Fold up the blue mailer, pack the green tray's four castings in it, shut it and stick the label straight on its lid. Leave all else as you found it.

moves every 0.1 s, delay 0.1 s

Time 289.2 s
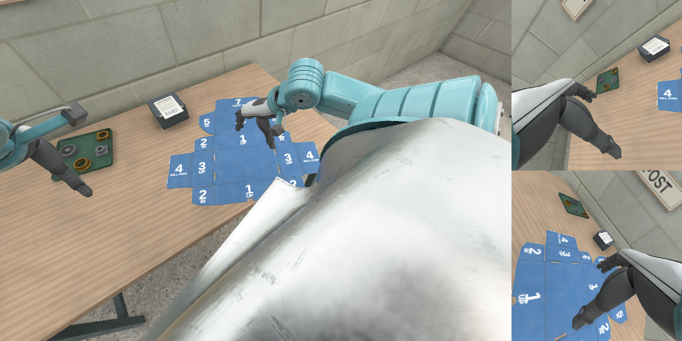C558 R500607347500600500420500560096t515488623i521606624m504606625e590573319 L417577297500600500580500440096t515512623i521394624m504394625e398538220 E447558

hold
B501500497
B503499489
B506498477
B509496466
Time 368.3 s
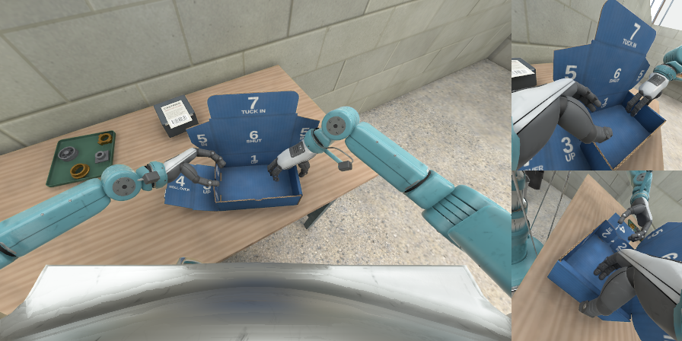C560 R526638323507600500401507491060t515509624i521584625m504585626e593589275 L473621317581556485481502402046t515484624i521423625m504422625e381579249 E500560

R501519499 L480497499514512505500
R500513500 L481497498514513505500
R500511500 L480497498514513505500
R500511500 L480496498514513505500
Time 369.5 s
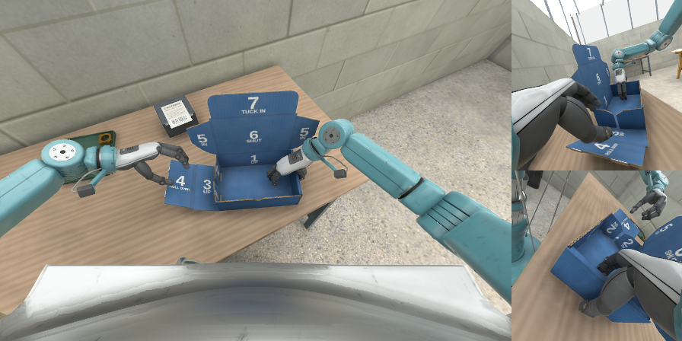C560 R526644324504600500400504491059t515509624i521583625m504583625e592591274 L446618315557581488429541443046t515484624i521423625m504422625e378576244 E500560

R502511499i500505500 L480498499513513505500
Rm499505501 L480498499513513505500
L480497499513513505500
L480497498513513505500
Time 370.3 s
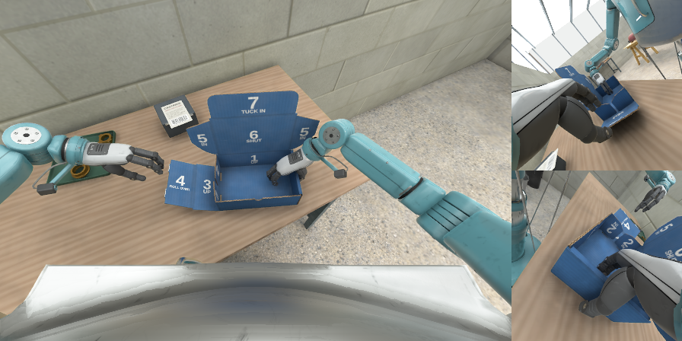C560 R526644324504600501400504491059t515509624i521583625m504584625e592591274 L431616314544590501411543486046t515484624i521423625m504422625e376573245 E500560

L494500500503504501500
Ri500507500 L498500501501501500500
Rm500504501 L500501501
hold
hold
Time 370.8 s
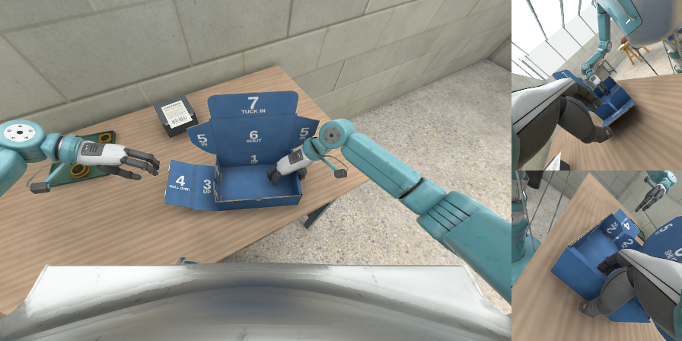C560 R526644324504600500400504491060t515509624i521583626m504585625e592591274 L429616313542591504410542492046t515484624i521423625m504422625e376572245 E500560

Ri499507500
L497505501500500498500t500494500i500505500m500505500e500500500
Ri499508500m500503501 L490513502501500494500
L486525504501500490500i500505500m500505500
Rm500503502 L488538504501500486500t500500501i500501500m500501500
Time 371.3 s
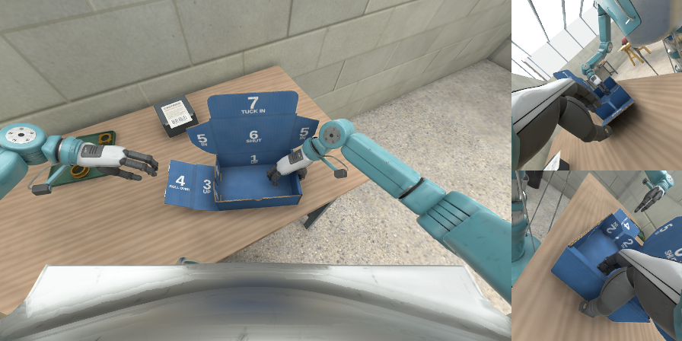C560 R526644324504600501400504491060t515509624i521583626m504585625e592591274 L426619314547588504412548492037t515479624i521427625m504426625e378576246 E500560

L496544503501500485500t500494499i500504499m500502499
L506543503501500486500t500499500i500502500m500502500
Rm499503501 L517528503501500490500t500495499i500503500m500502500
L526506503500500495500t501490498i500506499m500504499
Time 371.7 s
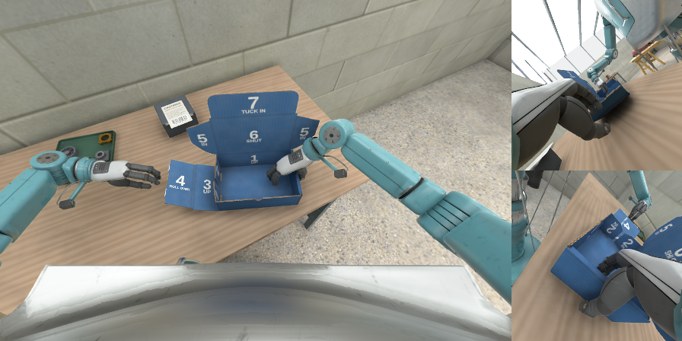C560 R526644324504600501400504491060t515509624i521584626m504584625e592591274 L427635315565576506425565493032t515476624i521430625m504429625e390588252 E500560

L530490503t500499500i500501500m500501500
L532484503t500504501i500498501e496499491
L534485503i500496501m500497502
L534487503m500497501
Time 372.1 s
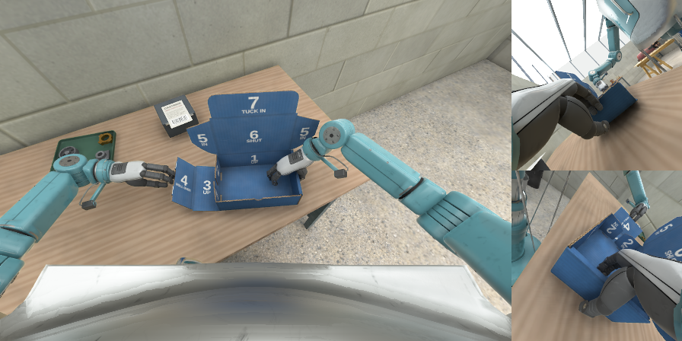C560 R526644324504600501400504491060t515509624i521585626m504585625e592591274 L438632316567574506426567494026t516473624i521432625m504432624e390589250 E500560

L535488504m500498501
L535489504
Ri500507499 L535490504
L535492504
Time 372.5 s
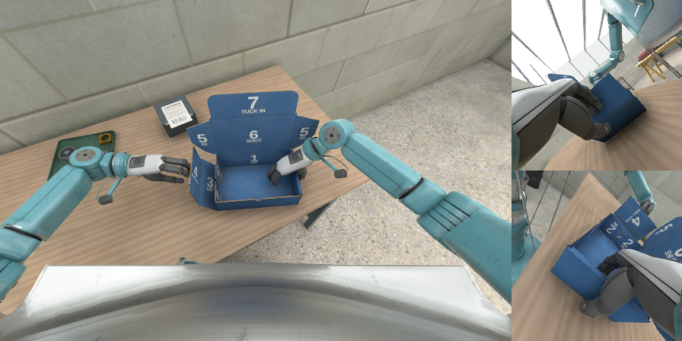C560 R526644324503600501400504491060t515509624i521585626m504585625e592591274 L454626317567574506426567494032t515477624i521430625m504429626e392591250 E500560

L533496504
Ri500506500m500502502 L530501505500500498500e511507507
L525506505500500497500m500501500
Ri501504500 L520508504
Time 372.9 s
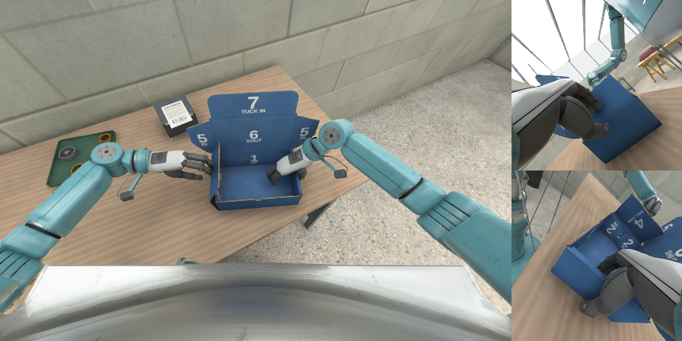C560 R526644324504600501400504491061t515509624i521586625m504584625e592591274 L466624318567574506427568494032t515477624i521430625m504429626e396593252 E500560

L514507503500499503500m500501499
Ri500504500m499503502 L509505503500499508500
L506504502499500512500m500497501
Ri500503500 L505504501498500512500
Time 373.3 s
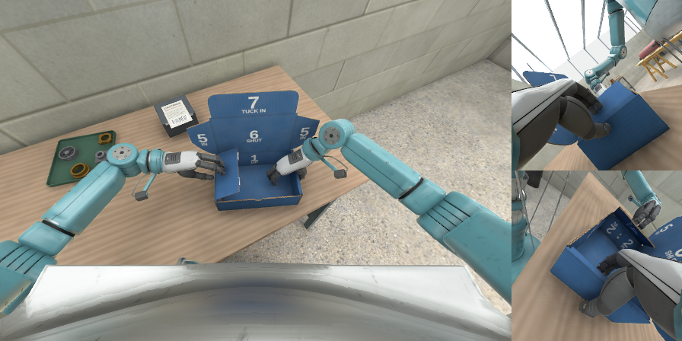C560 R526644324504600501400504491061t515509624i521586625m505584625e592591274 L472626319565576506425565493031t515477624i521430625m504432624e398594253 E500560

Ri500503501 L505503501498500513500m500497502
Ri500502501m499504502 L505504501498501516500
L505504501499500516500m499497502
Rm499504502 L504504501499500514500
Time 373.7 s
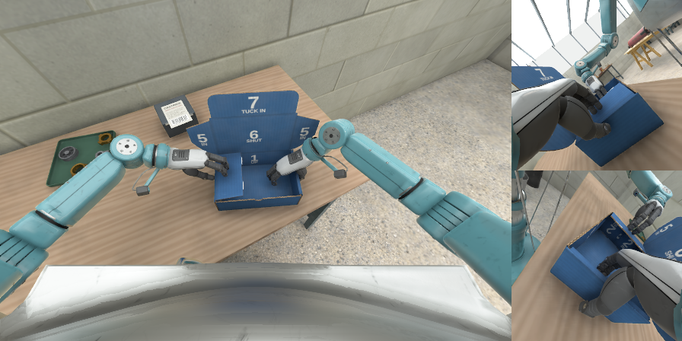C560 R526644324504600501400504491060t515509624i521586625m504584625e592591274 L474628319548587504413549492032t515477624i521430625m504430625e395590257 E500560

Ri501502500 L503504501498500513500
L503505502498500514500
Ri501501500 L504507502498500515500m500499500
Rm499505502 L504509502498500517500
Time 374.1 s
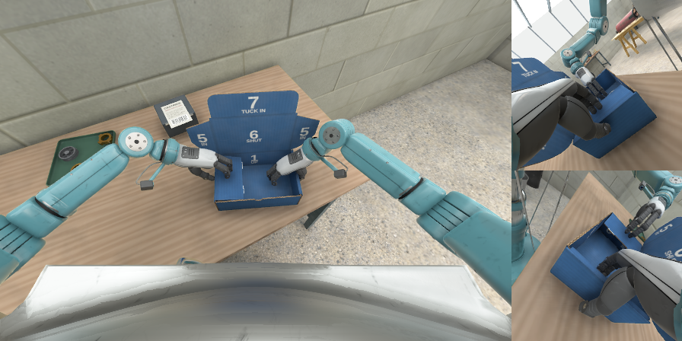C560 R526644324503600501400503491060t515509624i521586626m504584625e592591274 L474629319530595503405530491033t515477624i521430625m503428626e395587263 E500560

L504513501498500518500
L504516501498500518500m501501500
L503517501499500516500
Ri501500500 L502515501499500512500t500499500m501502499
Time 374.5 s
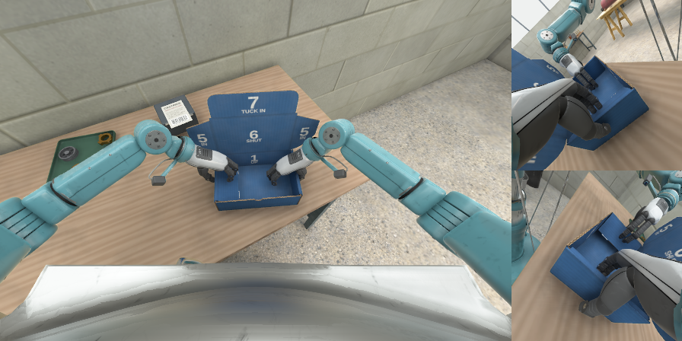C560 R526644324503600501400504491060t515509624i521585625m504584625e592591274 L475635320502600500400502491034t515477625i521429625m504428626e400586271 E500560

L501510501499500507500
Rm498506501 Li500501500m500502500
L499502501
Ri501499501 Lt499499500
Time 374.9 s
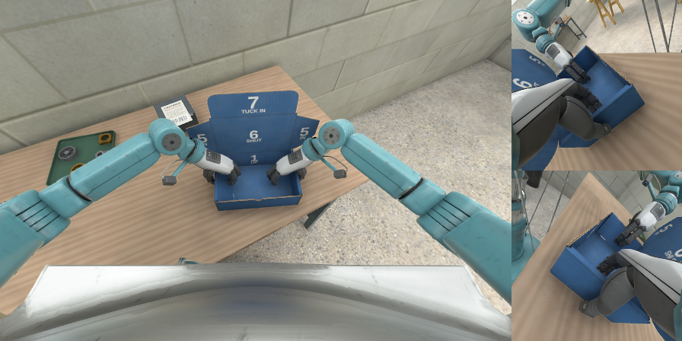C560 R526644324503600501400504491060t515509624i521585625m504583625e592591274 L475638320493600499401493491033t515477625i521429625m505429625e402587273 E500560

Rm498506502 Lm500501500
hold
Ri500499500 Lt501492498i500505499m500503499
L498500501
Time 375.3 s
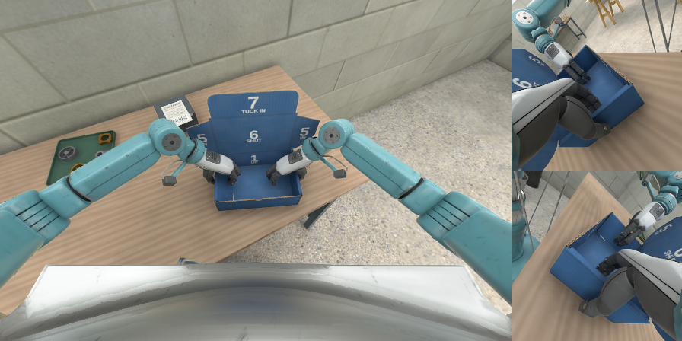C560 R525644324503600501400503491061t515509624i522585626m503586626e592591274 L475638319493600499401493491032t515477625i521430625m504430625e402587273 E500560

L497499501
Ri500499500m500503502 L497499501t501494499i500504499m500503499
Lt500494499i500505499
Rm501502502 L498500501t500494499i500506499m500504499
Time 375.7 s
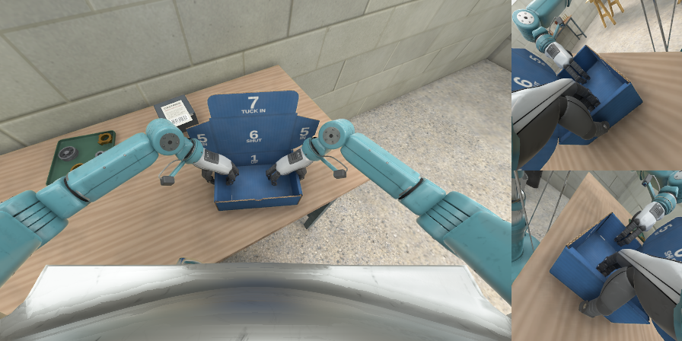C560 R525644324503600501400503491061t515509624i522585626m503586625e592591274 L474638319493600499401493491026t516472623i521431625m504431625e401586272 E500560

L498500500t500493499i499507499m500504499
Ri499499500 L498499500500500499500t500493498i499507498m500505499
Rm501501502 L498500500500500497500t501492498i500508498m500505499
L497500501500501493500t501491498i500508498m500505499
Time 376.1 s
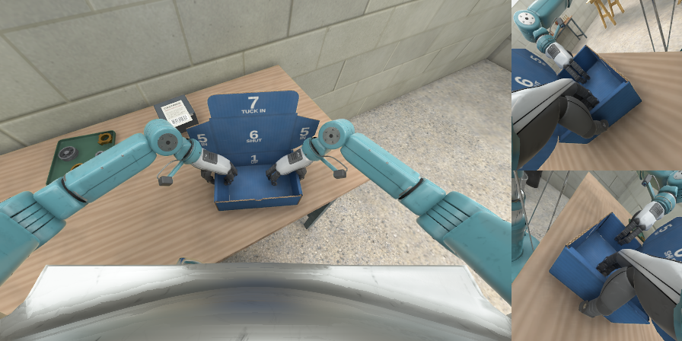C560 R525644324503600501400503491061t515509624i522584626m503586625e592591274 L473638319495600499401495491020t515469623i521435625m504434624e401586272 E500560

L496500501501500490500t501490498i500508498
Rm501501501 L496500500501500488500t501489497i499510497m500505498
Rm501500501 L496501500501500487500t501489497i499511497m500506498
L496501501501500487500t501488496i500511497m500507498
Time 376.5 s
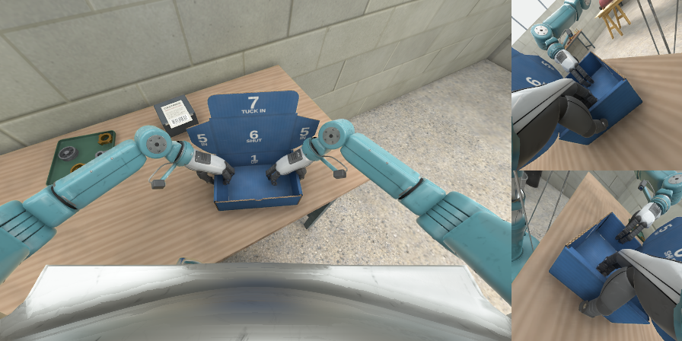C560 R525644324503600501400503491061t515509624i521584625m504586625e592591274 L473638319512599501401512492016t515467623i521436625m504435625e397587266 E500560

Ri499499500 L496501501501500489500t501487496i500512497
L496501501501500491500t501487496i500513496m500508498
Rm501499502 L497501501501499493500t501486496i499515495m500509497
L497501501500499494500t501486495m500510496
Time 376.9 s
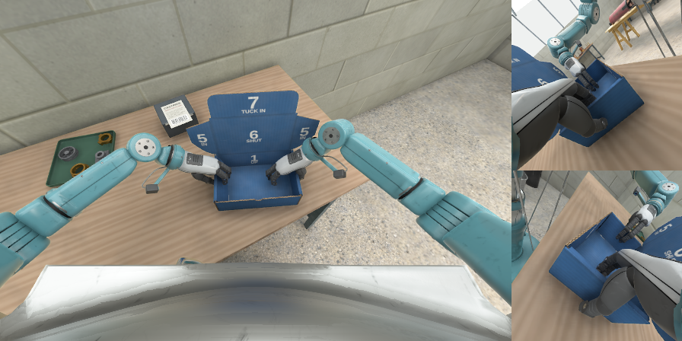C560 R525644324503600501400503491061t515509624i521584625m504586625e592591274 L472638319526597502404526492015t515465623i521435625m504435626e396588262 E500560

L497501501500500496500t501485495i499516494
hold
Rm501498501 L499500501500500501500t502484494i499518493m501511495
Ri499500500 L499500501500500503500
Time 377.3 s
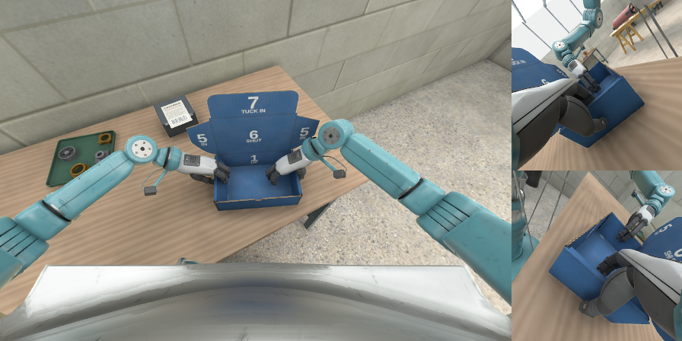C560 R525644324503600501400503491060t515509624i521584625m504586625e592591274 L472638319529596502405529492015t515465623i521435625m504435626e396589261 E500560

L500500501499500507500t502482494i499519493m500512495
L501500501499500512500t502481493i500520493m500512495
Rm502498501 L502500501498500516500e502491517
L502501501498500518500t503478491i500520492
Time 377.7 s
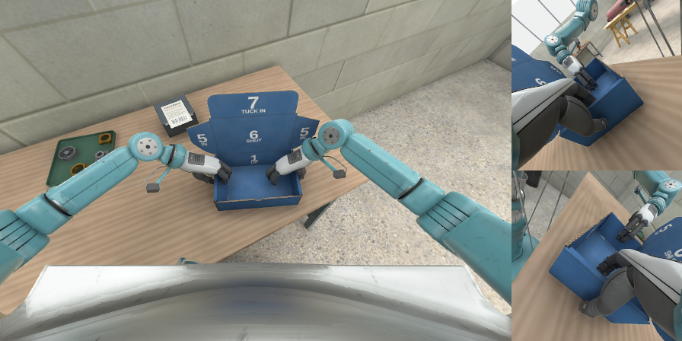C560 R525644324503600501400503491060t515509624i521584625m504586625e592591274 L473637319514599501401514491014t515466623i521437625m504436625e396586266 E500560

L502502501498500520500
Rm501497501 L501504500498500520500t502475489
L500505500499500516500
L498505500499500510500
